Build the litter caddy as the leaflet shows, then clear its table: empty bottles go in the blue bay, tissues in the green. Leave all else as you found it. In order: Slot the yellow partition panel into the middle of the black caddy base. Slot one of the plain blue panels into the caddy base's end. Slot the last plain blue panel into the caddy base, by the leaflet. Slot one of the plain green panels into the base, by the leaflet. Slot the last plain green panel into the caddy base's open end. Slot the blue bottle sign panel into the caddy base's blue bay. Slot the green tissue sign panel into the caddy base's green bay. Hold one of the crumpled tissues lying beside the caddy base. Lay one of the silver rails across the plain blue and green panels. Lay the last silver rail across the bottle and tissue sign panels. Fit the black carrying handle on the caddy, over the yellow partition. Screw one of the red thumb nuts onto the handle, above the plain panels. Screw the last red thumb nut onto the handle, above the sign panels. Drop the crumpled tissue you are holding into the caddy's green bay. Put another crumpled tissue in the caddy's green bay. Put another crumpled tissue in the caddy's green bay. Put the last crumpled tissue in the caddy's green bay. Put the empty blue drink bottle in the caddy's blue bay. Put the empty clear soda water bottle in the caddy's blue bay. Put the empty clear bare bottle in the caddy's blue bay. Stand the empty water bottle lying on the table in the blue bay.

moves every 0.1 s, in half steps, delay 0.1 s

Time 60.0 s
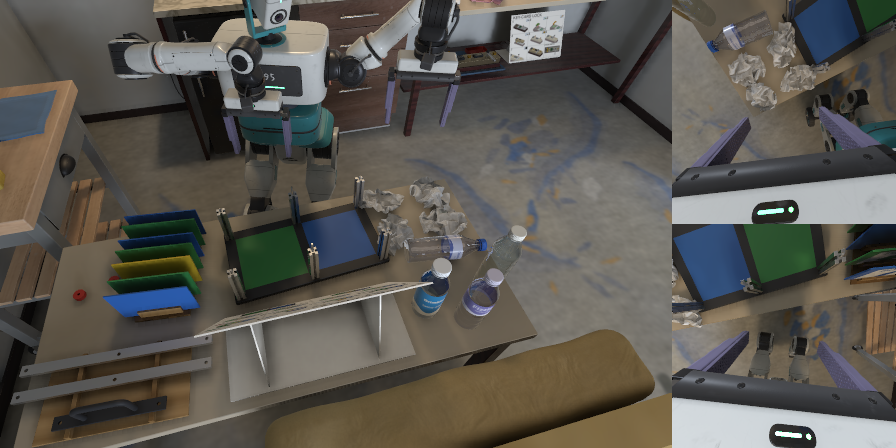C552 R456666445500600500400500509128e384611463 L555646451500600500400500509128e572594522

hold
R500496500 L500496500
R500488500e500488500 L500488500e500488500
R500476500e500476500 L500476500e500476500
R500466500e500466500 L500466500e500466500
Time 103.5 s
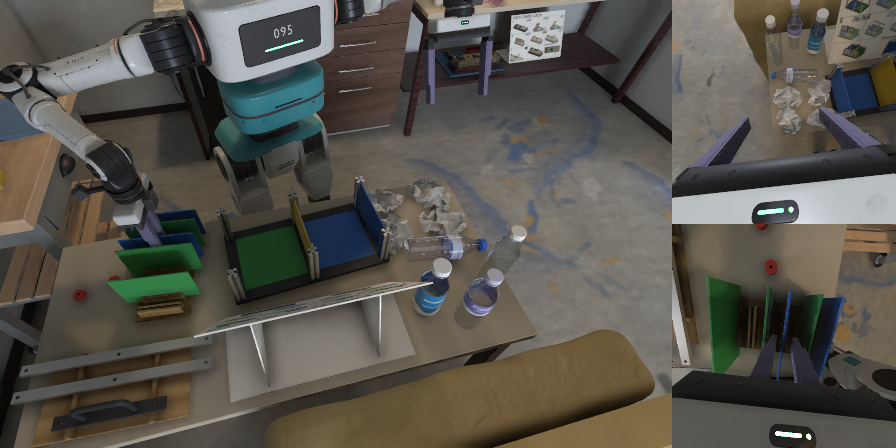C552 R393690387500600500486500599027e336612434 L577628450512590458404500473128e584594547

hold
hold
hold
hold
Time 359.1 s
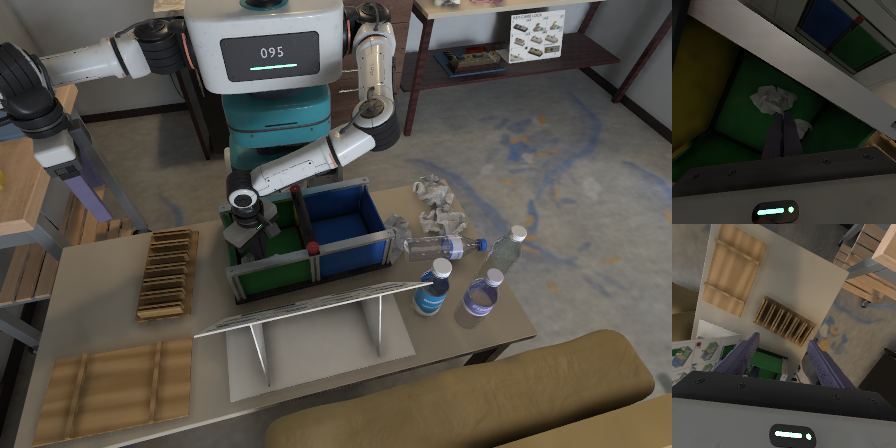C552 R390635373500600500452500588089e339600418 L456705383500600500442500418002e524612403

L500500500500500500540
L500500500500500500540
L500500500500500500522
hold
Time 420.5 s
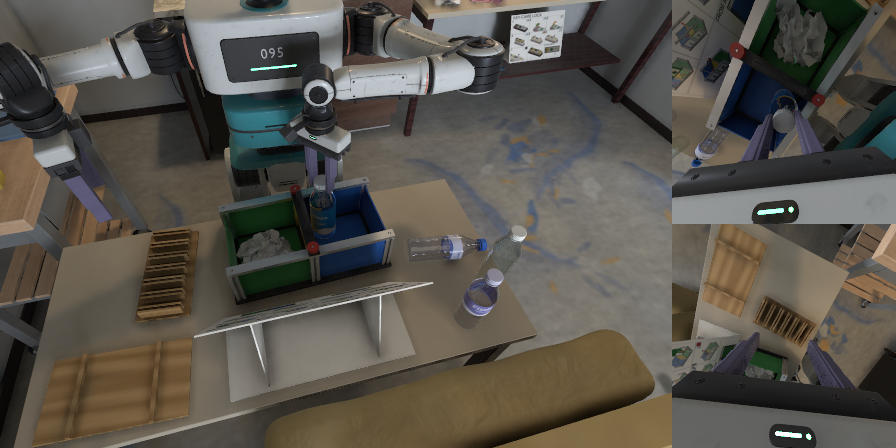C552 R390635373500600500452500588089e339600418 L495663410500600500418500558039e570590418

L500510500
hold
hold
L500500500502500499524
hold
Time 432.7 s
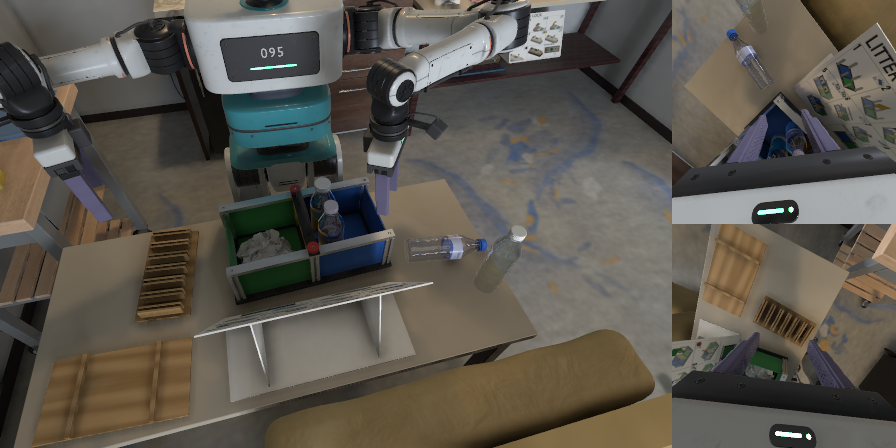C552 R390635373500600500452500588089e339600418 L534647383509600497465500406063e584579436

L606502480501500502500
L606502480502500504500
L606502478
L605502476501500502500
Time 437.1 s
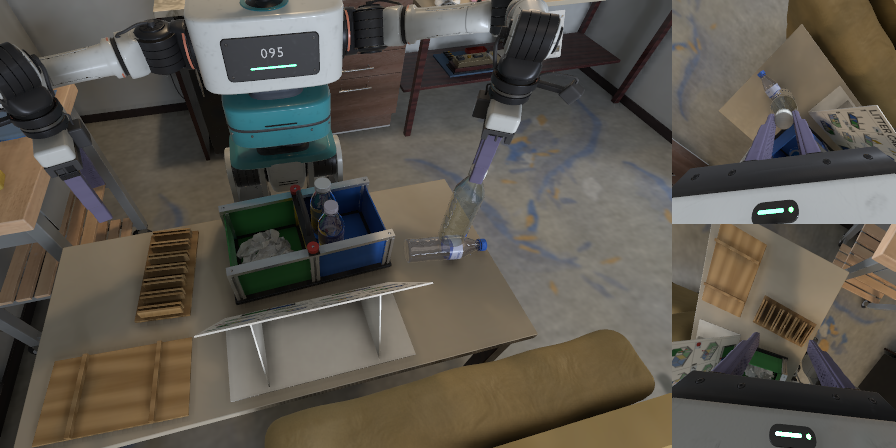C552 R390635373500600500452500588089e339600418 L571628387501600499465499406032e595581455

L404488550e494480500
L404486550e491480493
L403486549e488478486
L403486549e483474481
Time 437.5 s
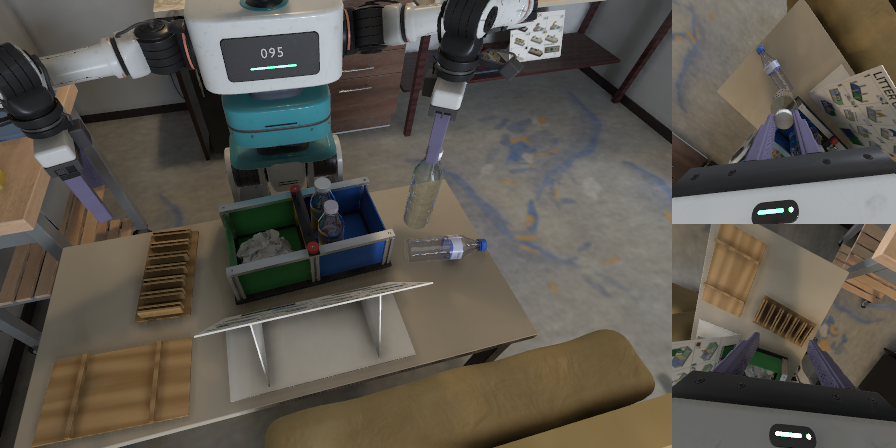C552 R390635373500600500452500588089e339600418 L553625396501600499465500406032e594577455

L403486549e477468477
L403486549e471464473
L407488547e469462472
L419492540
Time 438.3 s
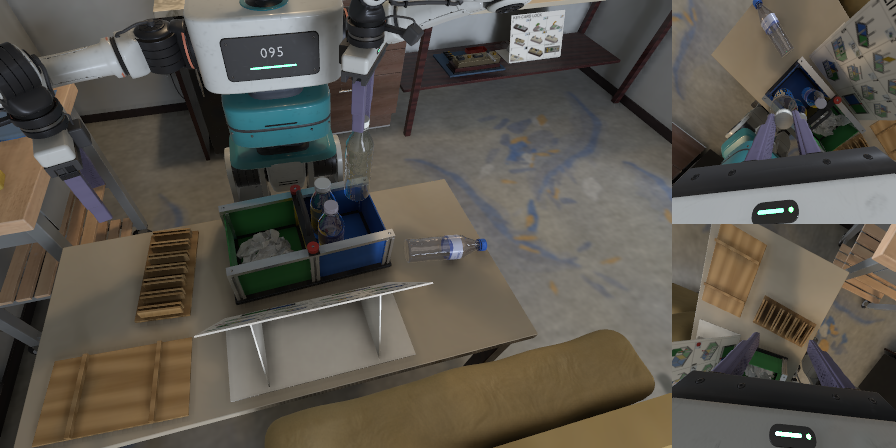C552 R390635373500600500452500588089e339600418 L517621415501600499465500406032e584564446

hold
hold
hold
L499516498
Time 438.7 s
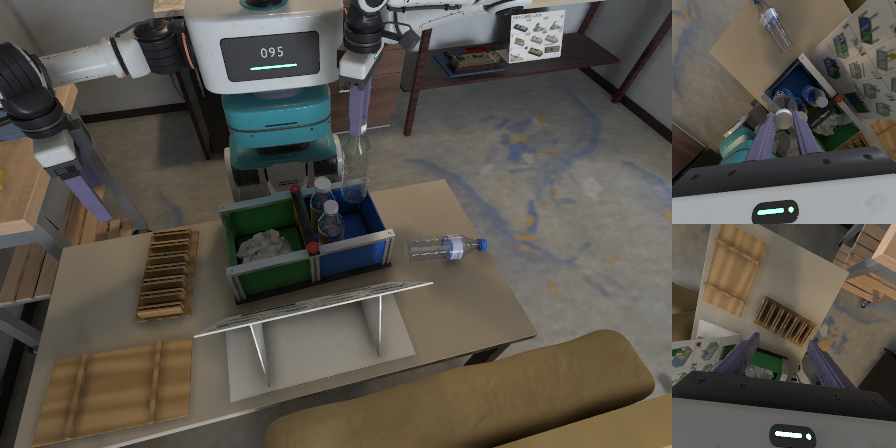C552 R390635373500600500452500588089e339600418 L516623415500600500465500406032e584565445

L499536498
L498558501
L499572503e508522492
L500580500e507524491
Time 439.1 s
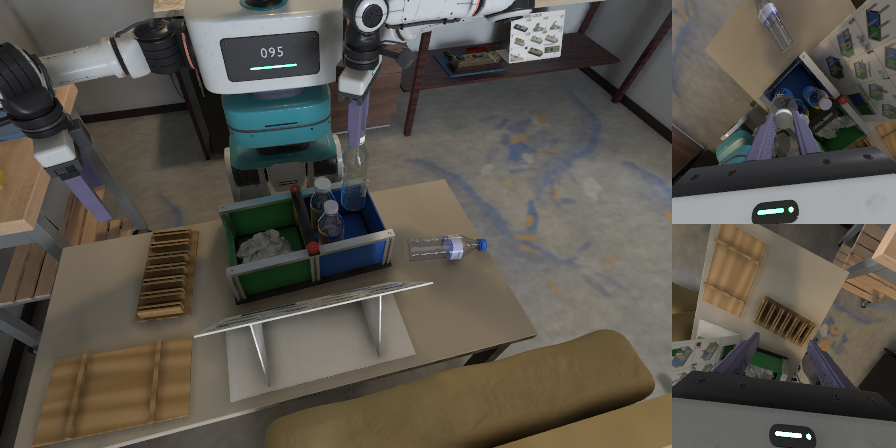C552 R390635373500600500452500588089e339600418 L515633415500600500465500406032e585568443

L500580500e505530485
L498570501e505528485
L498556501e501522487
L498540501e501514491
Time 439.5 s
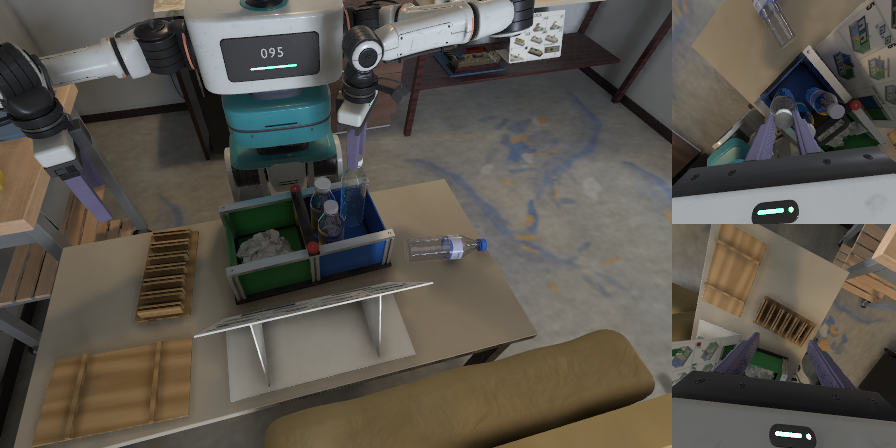C552 R390635373500600500452500588089e339600418 L515650415500600500465500406032e586574440

L500526500
L500518500
L500514500
L500508500
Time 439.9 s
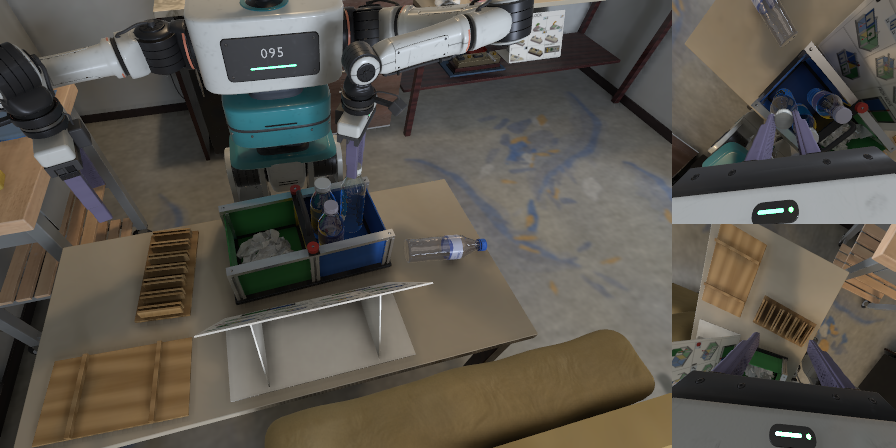C552 R390635373500600500452500588089e339600418 L515655416500600500465500406032e586577439

hold
hold
L500500500500500500524
hold
hold
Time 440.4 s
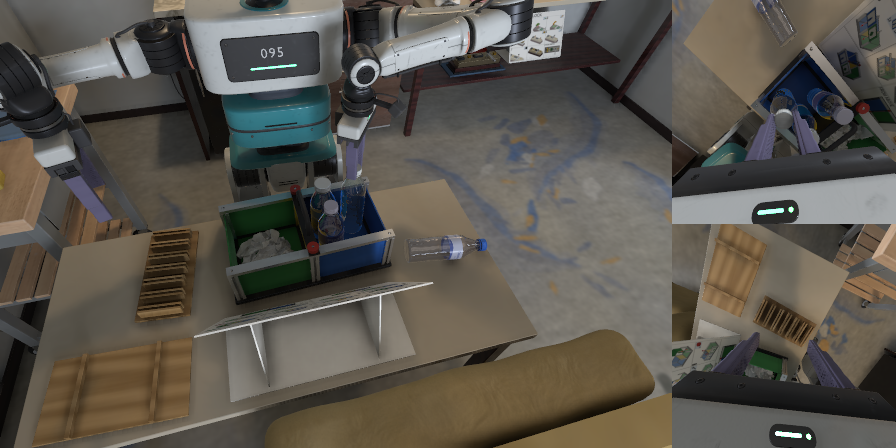C552 R390635373500600500452500588089e339600418 L515656415500600500465500406033e586577438

hold
hold
hold
L500482500
L500462500
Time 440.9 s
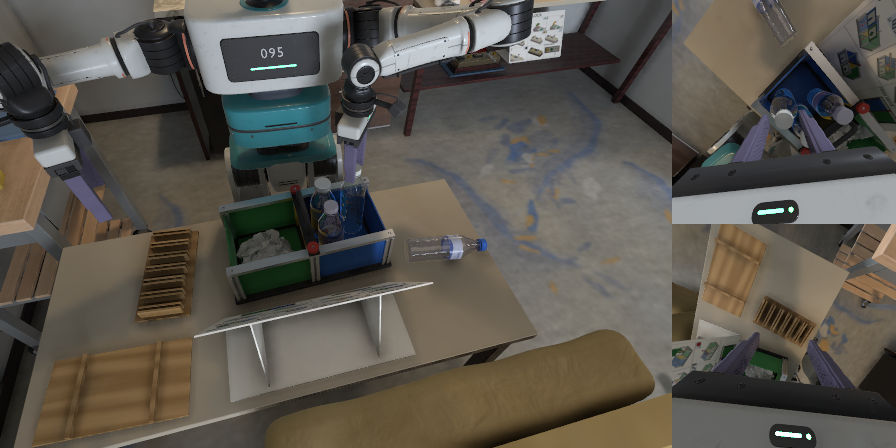C552 R390635373500600500452500588089e339600418 L515656416500600500465500406056e586577438

L502444499
L504438498501500502508
L516458496
L532488493502496504500
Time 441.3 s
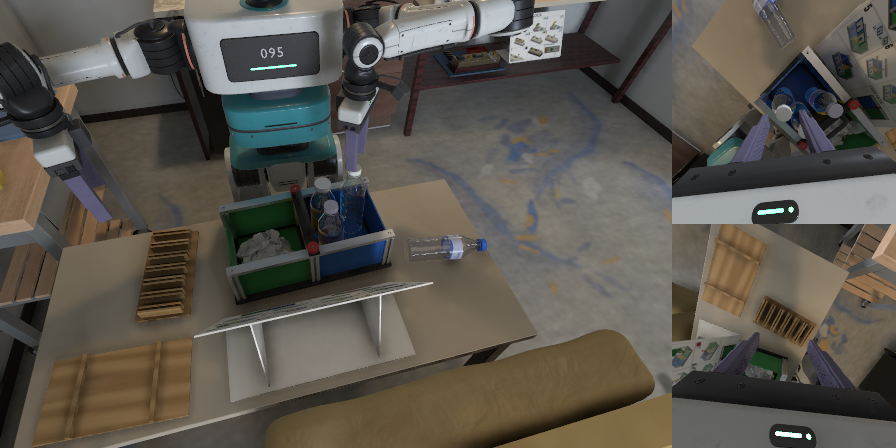C552 R390635373500600500452500588089e339600418 L515647415500600500465500406056e586573442

L552518489502492506500
L569538484502490506500e543542556
L581548482503490507500e543550567
L587552481503488507500e537552569
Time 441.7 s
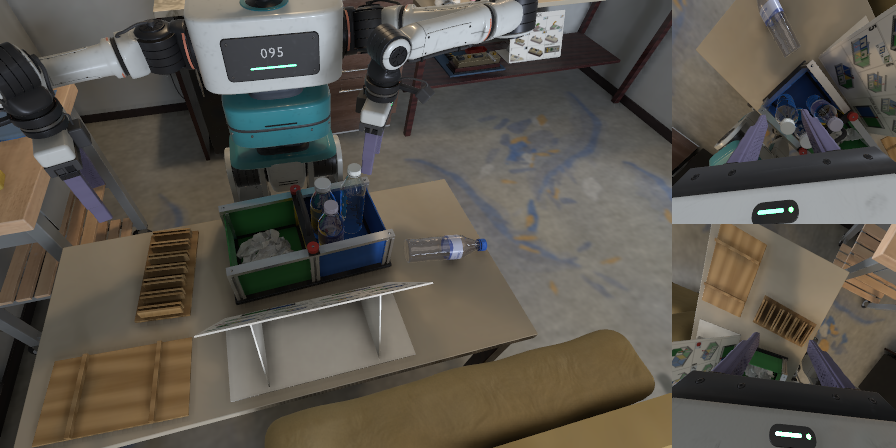C552 R390635373500600500452500588089e339600418 L526647413496600501470500405064e594580451

L589554480503488507500
L587552481501488508500
L587552481501488508500
L589552479501488508500
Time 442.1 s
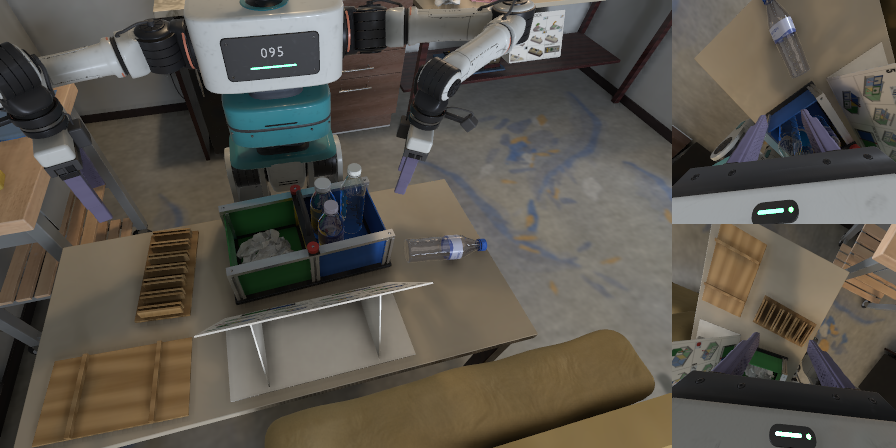C552 R390635373500600500452500588089e339600418 L546659409488599503479500402064e600591466

L589554479501488508500
L589552479501488508500
L589552479501488508500
L587552479499488507500
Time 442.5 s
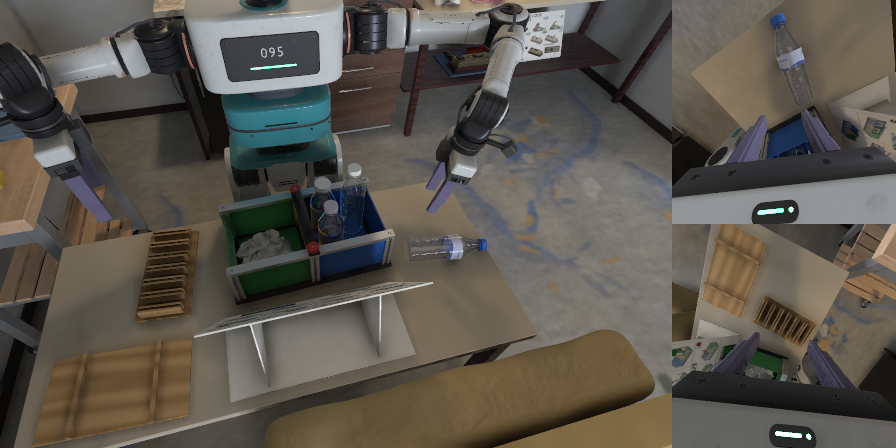C552 R390635373500600500452500588089e339600418 L565671404480598503488500401064e602597474

L587552479499488507500
L589552479501488508500
L589552479499488509500e496504469
Re501502497 L586550477499488507500
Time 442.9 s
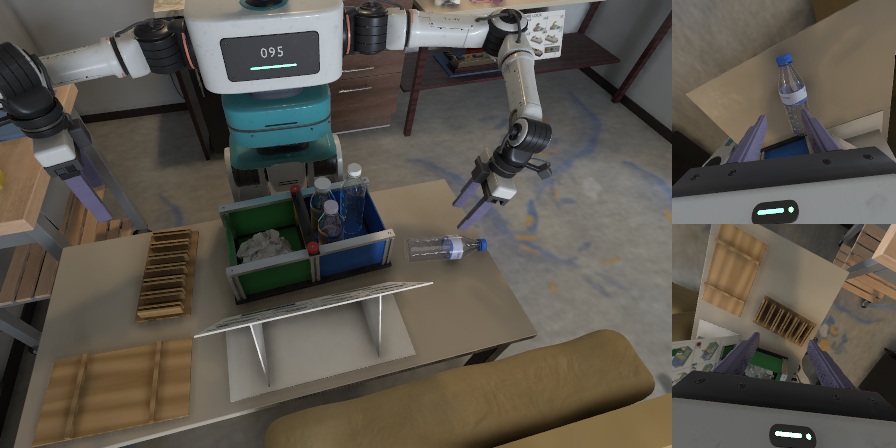C552 R390635373500600500452500588089e339600418 L585682400473596502497501400064e602600472

L580546480499488507500e495512457
L570542482499490507500
L552528485499494503500
L533520491500496500500
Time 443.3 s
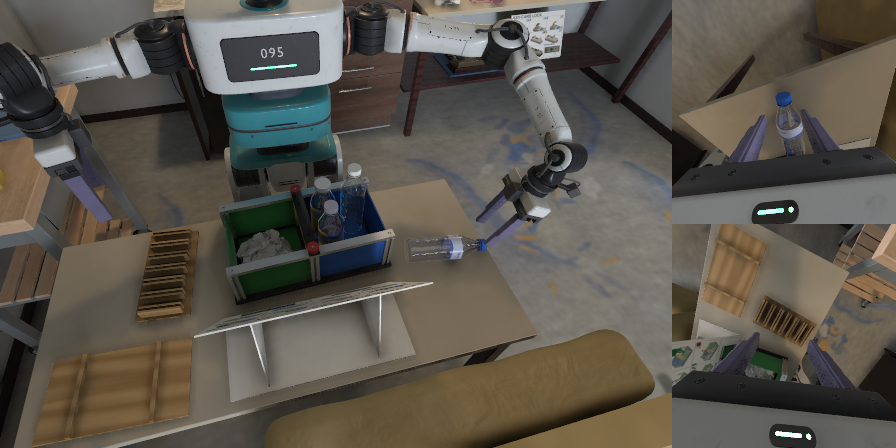C552 R390635373500600500452500588089e339600418 L602693396466594498505500400064e600602463

L515508494
L504502498
L500500500
hold
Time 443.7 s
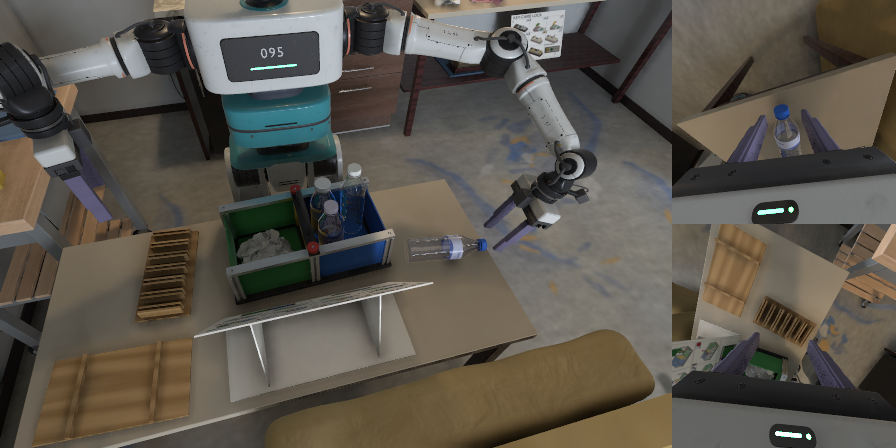C552 R390635373500600500452500588089e339600418 L607695395466594498507500400064e599604459

L500502500
L494518502500498500500
L490534506
L485542506
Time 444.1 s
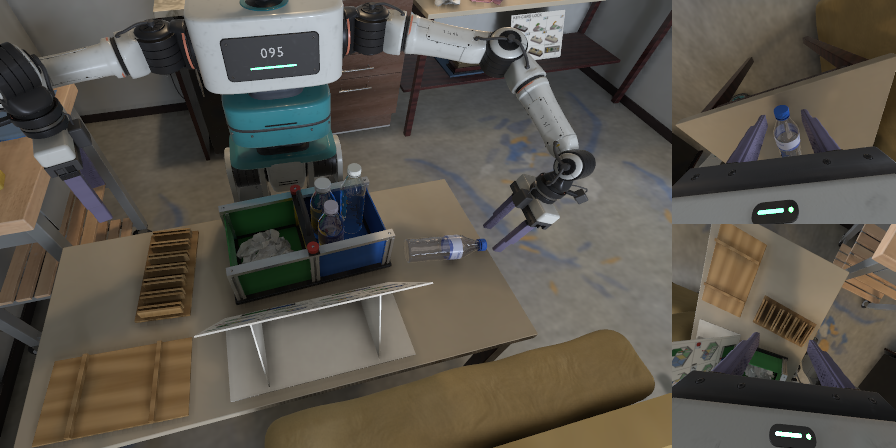C552 R390635373500600500452500588089e339600418 L606697395466594498507500400064e599605459

L484542502
L487536499
L489528500498500501464
L494518500
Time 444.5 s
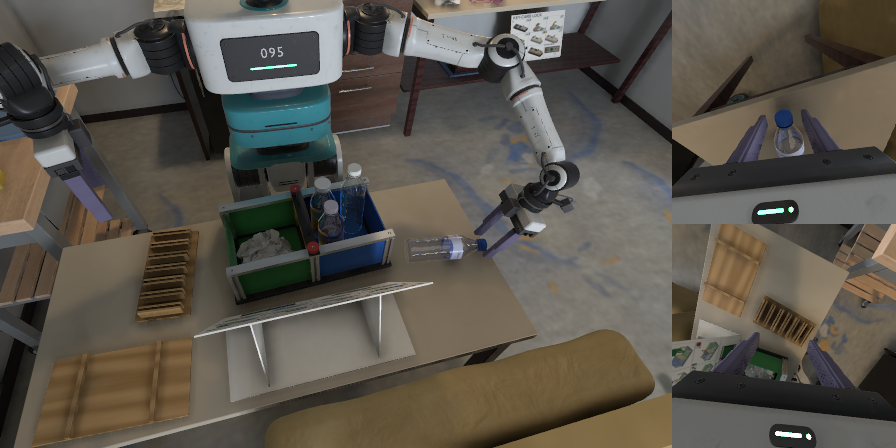C552 R390635373500600500452500588089e339600418 L603706396466594498508500400064e599608458

L498510501
hold
hold
hold
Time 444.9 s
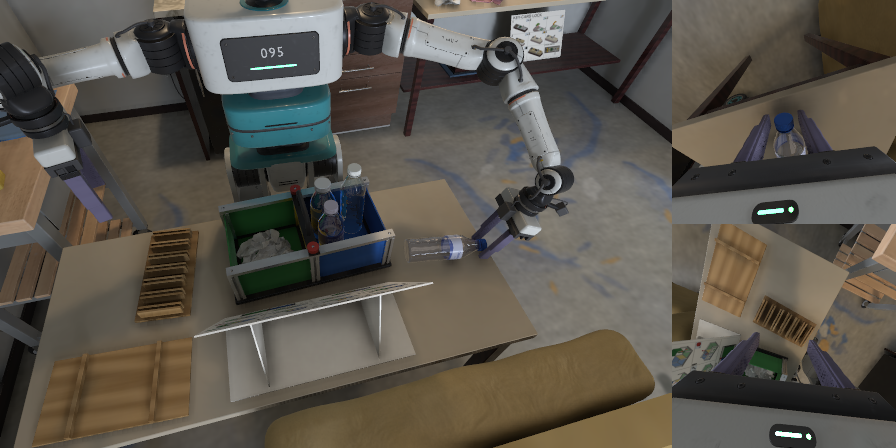C552 R390635373500600500452500588089e339600418 L602708396466594497508500400040e599609458

hold
hold
L500500500500500500495
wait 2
L500480500
L500458500
L498432501502496499500
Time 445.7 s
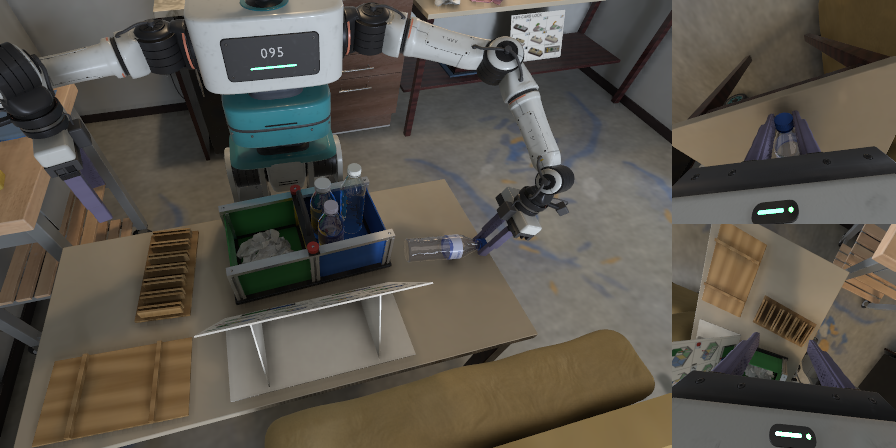C552 R390635373500600500452500588089e339600418 L602707396466594497508500400032e599608459

L494414500501492497500
L489406500501484493500
L483408501502476490500
L480424498504470488500
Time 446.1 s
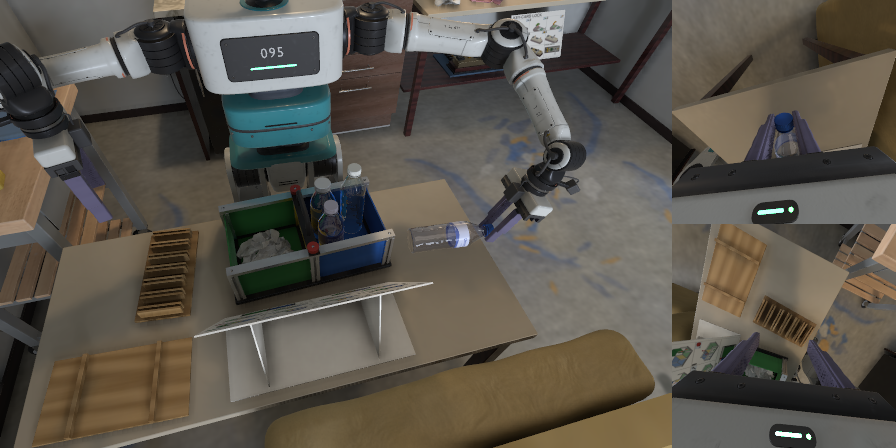C552 R390635373500600500452500588089e339600418 L601689396469595495515500401032e601602467

L478444498504468488500
L477462501505466487500
L478472500506466489500e499488509
L478478500508466488500e498484501
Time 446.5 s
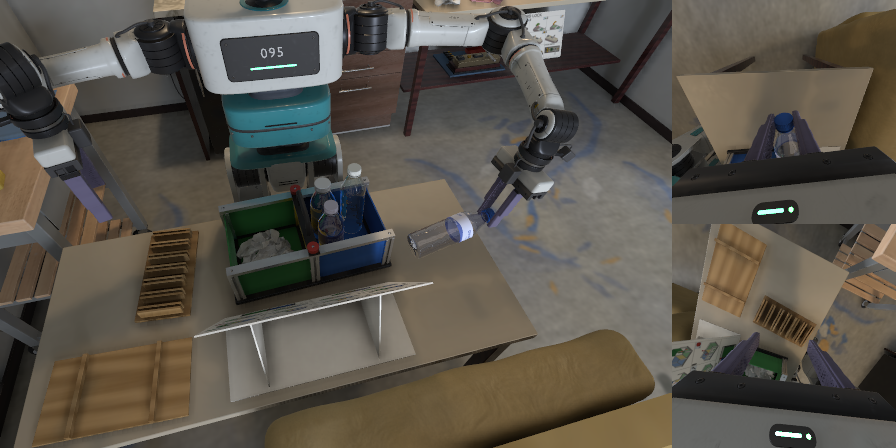C552 R390635373500600500452500588089e339600418 L597677395480598492535499406032e602599475

L477480501508466488500
L477480501508466488500
L477478501511466489500
L476480504511466491500
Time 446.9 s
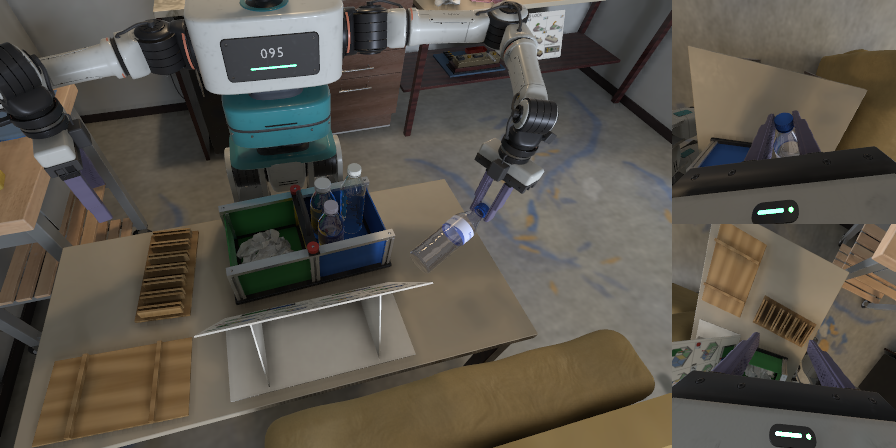C552 R390635373500600500452500588089e339600418 L592671396493600494560499420032e602596474

L476480504511466489500
L476480504511466491500
L476478504511466491500
L476478504514466492500
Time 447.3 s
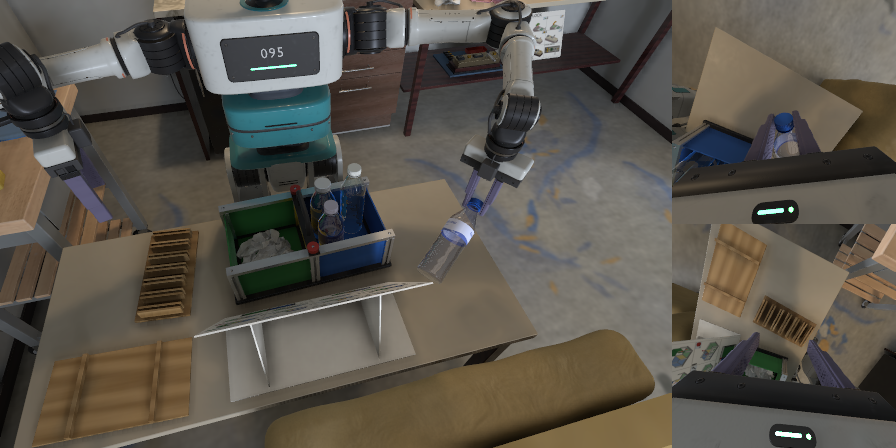C552 R390635373500600500452500588089e339600418 L586667396501600502579500439032e601593468

L474478506514466492500
L473480507515466494500
L472480505513466495500
L474478504514466497500
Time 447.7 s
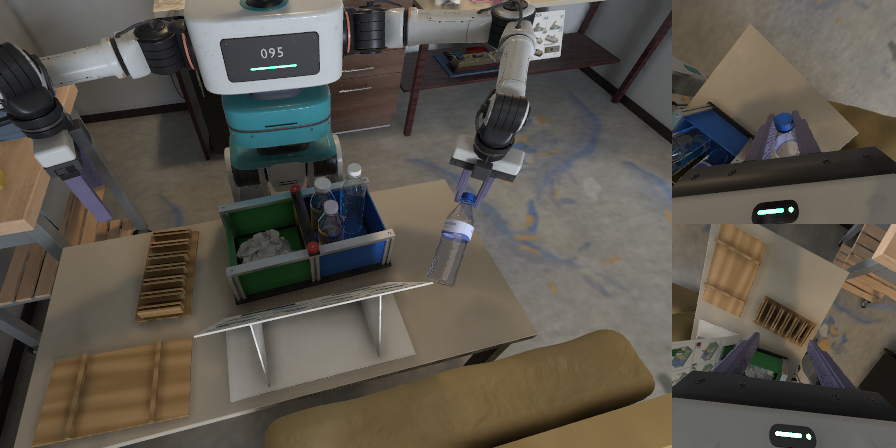C552 R390635373500600500452500588089e339600418 L581662397506599513592500461032e599590460

L474478504516466496500
L472478505516466498500
L470478506514466498500e485484469
L470478506514466498500e485482474
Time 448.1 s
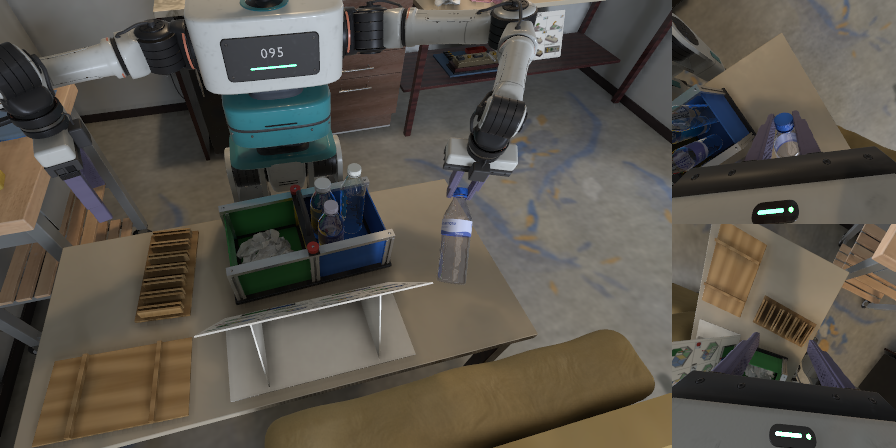C552 R390635373500600500452500588089e339600418 L574657399503597526599500486032e596587452

L470478506515466500500
L469478504516466502500
L469478504514466503500
L469476504514466503500
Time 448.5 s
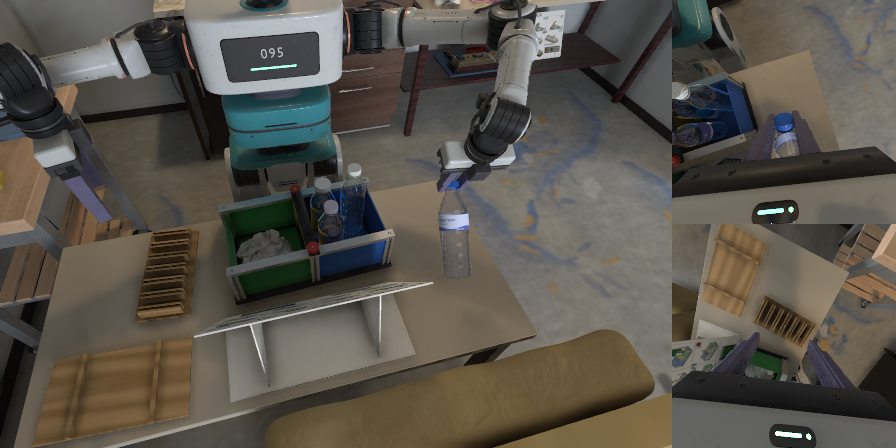C552 R390635373500600500452500588089e339600418 L568652400495593537599500513032e593584447

L468476502515466505500
L468478502515466505500
L467478503514468507500
L467476503514468507500
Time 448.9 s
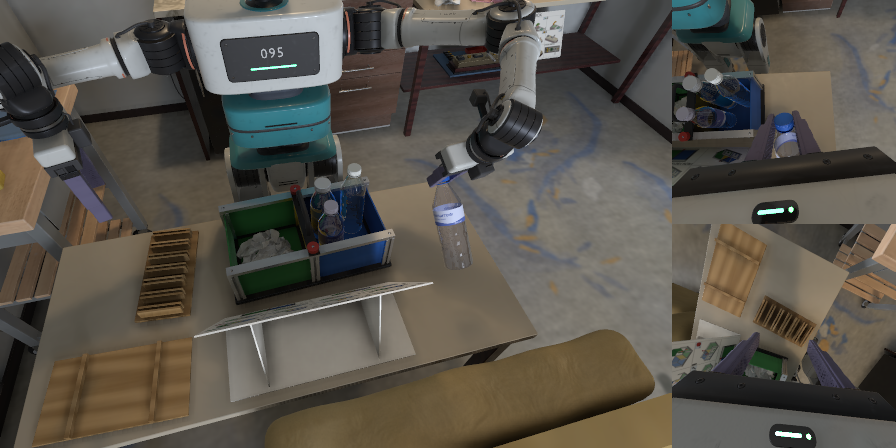C552 R390635373500600500452500588089e339600418 L561647400482588544592500539032e591583444

L468476500514466507500
L468478500512466508500
L466478501511466511500
L465476499511466511500
